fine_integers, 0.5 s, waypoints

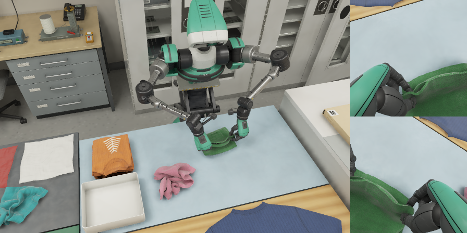R 576 -88 860, -44 19 -88, 88 26 -39, 0, tips 16 37 124, 17 57 124, 7 45 63, -10 42 56, -22 42 51. L 544 65 858, -26 -38 -89, -89 -27 37, 0, tips 16 -37 124, 16 -56 124, 7 -45 63, -10 -43 56, -22 -42 51. Base. Camera 1510 -416 2077, -69 12 -71, 17 98 -1
57567,-8793,86024,-16585,-20735,1809,0,1579,3733,12375,1672,5691,12418,688,4484,6300,-983,4248,5597,-2201,4150,5095,54424,6456,85752,21826,-15233,99,0,1553,-3715,12365,1630,-5648,12431,691,-4483,6313,-1043,-4255,5570,-2201,-4212,5086,0,0,0

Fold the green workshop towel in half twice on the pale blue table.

56785,-8968,87395,-16624,-20850,1632,0,1628,4876,11993,1831,4594,12018,685,4493,6303,-994,4231,5582,-2162,4140,5104,53586,6124,87134,21813,-15251,202,0,1648,-4852,11986,1760,-4583,12036,687,-4487,6308,-1016,-4241,5604,-2161,-4209,5082,3,12,-1
